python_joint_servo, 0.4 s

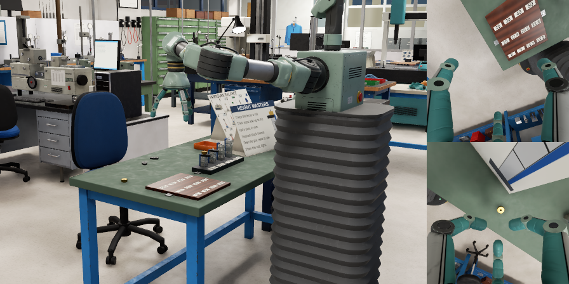R joints 95 77 -115 70 -106 86 -133, 411 -632 121, 0 1 -100, 17 -99 -1, 41, tips 0 -29 133, 25 14 132, -24 14 133. L joints 113 71 -101 106 -122 122 -97, 424 418 304, 0 0 -100, 0 -100 0, 142, tips 0 82 147, 71 -41 147, -71 -41 147. Torso joints 431. Base. Camera -611 1779 582, 53 -82 -22, -84 -54 1
right.servo_j([1.663, 1.345, -2.002, 1.230, -1.858, 1.494, -2.316])
right.gripper.move(0.041)
right.move_thumb(0.000, -0.029, 0.133)
right.move_index(0.025, 0.014, 0.132)
right.move_middle(-0.024, 0.014, 0.133)
left.servo_j([1.971, 1.235, -1.762, 1.845, -2.126, 2.123, -1.690])
left.gripper.move(0.142)
left.move_thumb(0.000, 0.082, 0.147)
left.move_index(0.071, -0.041, 0.147)
left.move_middle(-0.071, -0.041, 0.147)
torso.move(0.431)
base.move(0.000, 0.000, 0.000)

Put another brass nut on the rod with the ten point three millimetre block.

right.servo_j([1.465, 1.286, -1.983, 1.077, -1.701, 1.303, -2.389])
right.move_index(0.025, 0.014, 0.133)
right.move_middle(-0.025, 0.014, 0.133)
